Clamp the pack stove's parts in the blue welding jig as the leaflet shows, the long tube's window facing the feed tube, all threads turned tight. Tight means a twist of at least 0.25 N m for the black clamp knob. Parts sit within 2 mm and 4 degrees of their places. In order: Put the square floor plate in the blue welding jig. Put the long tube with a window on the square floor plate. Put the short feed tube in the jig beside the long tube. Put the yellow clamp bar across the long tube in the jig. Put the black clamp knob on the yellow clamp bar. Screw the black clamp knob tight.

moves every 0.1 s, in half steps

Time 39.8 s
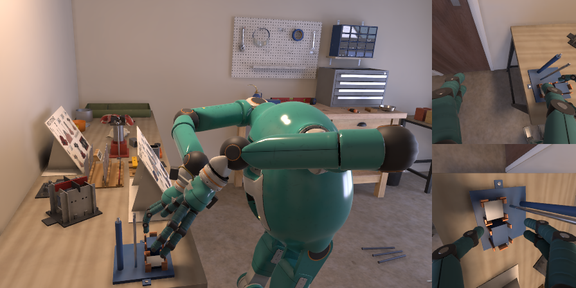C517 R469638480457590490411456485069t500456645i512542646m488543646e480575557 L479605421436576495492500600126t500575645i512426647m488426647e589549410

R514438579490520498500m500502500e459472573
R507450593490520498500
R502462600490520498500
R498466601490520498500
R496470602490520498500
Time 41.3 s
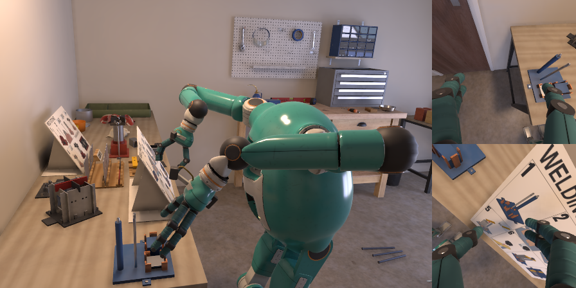C517 R464616562455588487419466547071t500455645i512544646m488544646e478563641 L479605422436576495492500600126t500575645i512426647m488426647e589550410

R486490605490520498500
R484492606490520498500
R484492606490520498500
R483492605490520498500
R482494606490520498500
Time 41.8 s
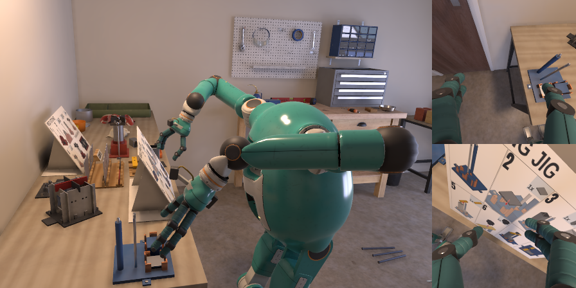C517 R459614591455588487428473564071t500455645i512544646m488544646e506555667 L479605422436576495492500600126t500575645i512426647m488426647e589550410

R480496608489520499500
R482496606489520499500
R482496606489520499500
R480498605489518496500e580472509
R479500606489518496500
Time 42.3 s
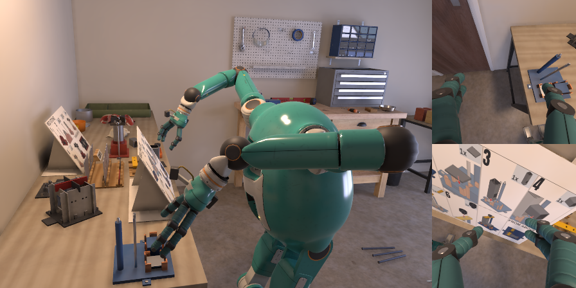C517 R454613616454588485439481577071t500455645i512544646m488544646e534544675 L479605422436576495492500600126t500575645i512426647m488426647e589550410

R479502606489520499500
R479506606490520498500
R479504606490520498500
R476508606490520498500
R475512604490520498500
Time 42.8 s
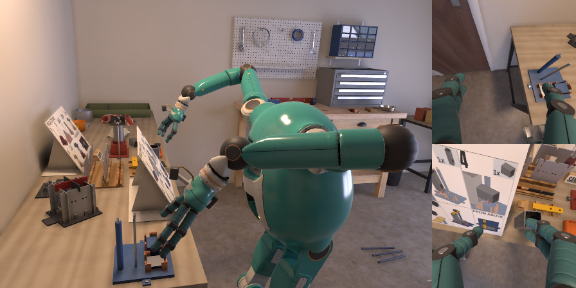C517 R447615648454587485456492589071t500455645i512544646m488544646e543541675 L479605422436576495492500600126t500575645i512426647m488426647e589549410

R471518600489518499500e492516506
R469522591490518498500
R474524563493514498500
R484522531496508498500
R492512509498504501500
